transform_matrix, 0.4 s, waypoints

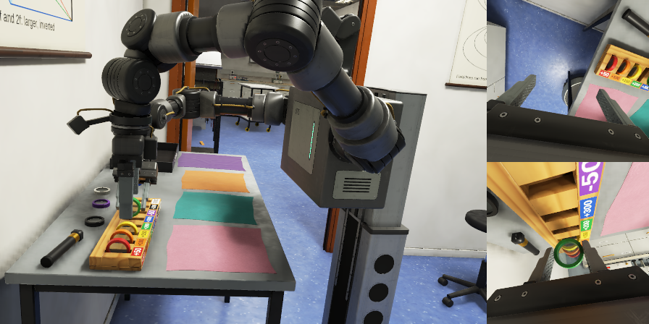R 582 30 85, 6 69 -72, -100 8 0, 51. L 560 327 212, 0 0 -100, 0 -100 0, 110. Base. Camera 499 1008 464, -19 -95 -25, -98 18 9
right matrix: -0.056 -0.997 0.059 0.582 -0.716 0.082 0.693 0.030 -0.696 -0.004 -0.718 0.085; gripper: 0.051
left matrix: 1.000 0.000 0.000 0.560 0.000 -1.000 0.000 0.327 0.000 0.000 -1.000 0.212; gripper: 0.110
base: 0.000 0.000 0.000

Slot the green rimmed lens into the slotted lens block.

right matrix: -0.066 -0.996 0.067 0.583 -0.704 0.094 0.704 0.035 -0.707 -0.001 -0.707 0.070; gripper: 0.046
